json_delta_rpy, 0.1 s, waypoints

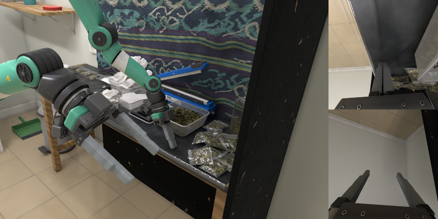R 535 -200 301, 84 0 -54, 0 100 0, 80. L 408 271 15, 46 -13 -88, 26 97 -1, 1. Base. Camera 721 -524 588, -37 82 -45, 90 43 4

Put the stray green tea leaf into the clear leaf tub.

{"right": {"position": {"x": 0.1, "y": 0.1, "z": -0.5}}, "left": {"position": {"x": 0.1, "y": 0.1, "z": 0.0}, "grip": 0.00}, "base": {"forward": -0.2, "left": -0.5, "turn_left": 0.0}}
